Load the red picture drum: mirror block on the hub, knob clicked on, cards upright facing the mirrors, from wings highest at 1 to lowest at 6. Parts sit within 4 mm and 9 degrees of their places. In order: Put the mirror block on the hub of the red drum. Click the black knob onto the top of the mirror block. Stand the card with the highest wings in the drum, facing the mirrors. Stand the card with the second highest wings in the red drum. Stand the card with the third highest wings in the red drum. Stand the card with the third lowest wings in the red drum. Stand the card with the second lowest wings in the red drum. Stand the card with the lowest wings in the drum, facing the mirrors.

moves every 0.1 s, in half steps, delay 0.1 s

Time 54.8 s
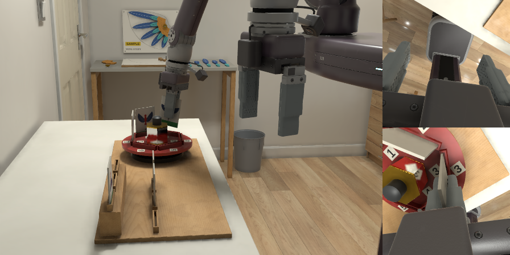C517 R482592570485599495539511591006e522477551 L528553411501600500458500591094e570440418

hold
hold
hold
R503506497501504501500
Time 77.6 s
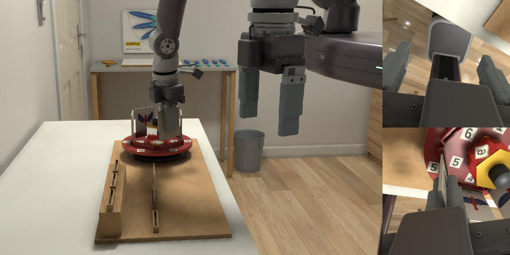C517 R484592539504599516443490582006e506470524 L529553411501600500458500591094e570440418

R505512503
R504508502
R501504501
R500500503
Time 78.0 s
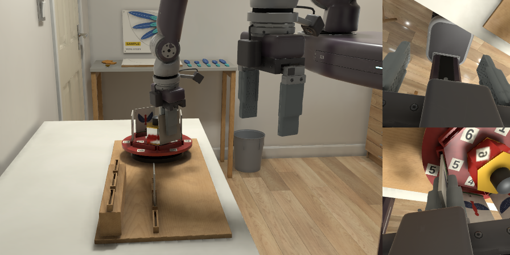C517 R484595540504599515442490581006e505473525 L528553411501600500458500591094e570440418

R500500500
R502500496501500501500
R505500493
R505500490
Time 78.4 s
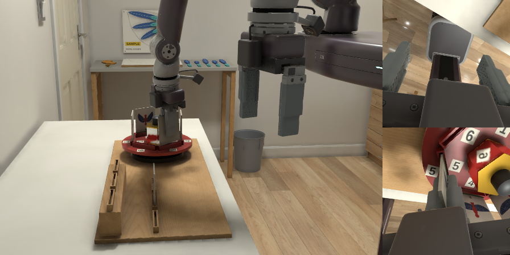C517 R484595539503599515442489581006e505473525 L529553411501600500458500591094e570440418

R502502493499500499500
R497502497496500498500
R499504501490500498500
R500506506484500501500
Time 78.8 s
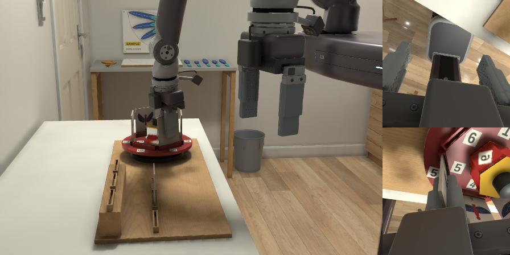C517 R483596539505599513443492581006e505474525 L529553411501600500458500591094e570440418

R503508506481500506500
R505508506482500510500
R505504506490500509500
hold
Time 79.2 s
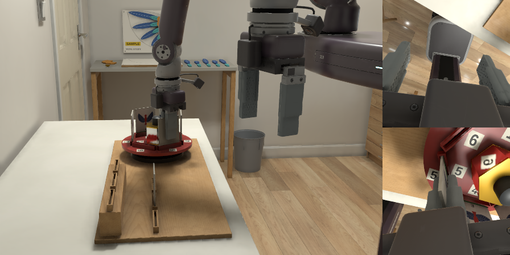C517 R484598540501600500443500582006e505475532 L528553411501600500458500591094e570440418

hold
hold
hold
hold
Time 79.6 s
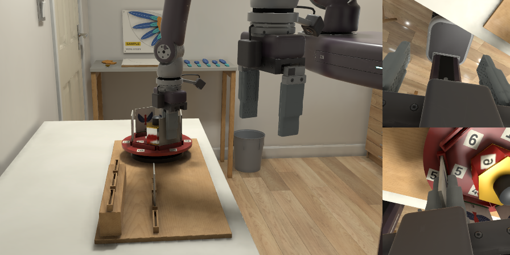C517 R484598540500600500443500582006e505475533 L528553411501600500458500591094e570440418

R500498500500500500510
hold
R503498500
hold
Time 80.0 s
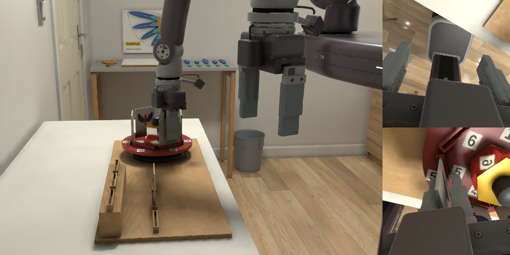C517 R483598540500600499443500582016e505475533 L528553411501600500458500591094e570440418

R504494499
R501480499
R501462499
R501430499
